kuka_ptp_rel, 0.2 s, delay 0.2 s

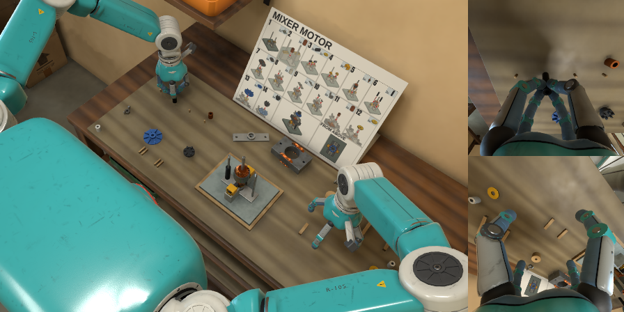R joints 103 69 -116 109 103 -58 -33, 437 -308 121, 1 0 -100, 9 100 0, 114, tips 0 -64 123, 64 0 123, 0 64 123, -64 0 123. L joints 97 51 -120 84 -66 53 -6, 520 287 66, 1 -1 -100, 71 -70 1, 7, tips 0 11 123, 9 0 123, 0 -10 122, -13 0 124. Torso joints 499. Base. Camera -55 -352 1034, 45 31 -84, 64 -77 6

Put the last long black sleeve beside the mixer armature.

R: GRIP(114.6)
L: PTP_REL {A1 0.85, A2 0.63, A3 0.20, A4 0.55, A5 0.23, A6 0.78, A7 -0.02}
L: GRIP(0.0)
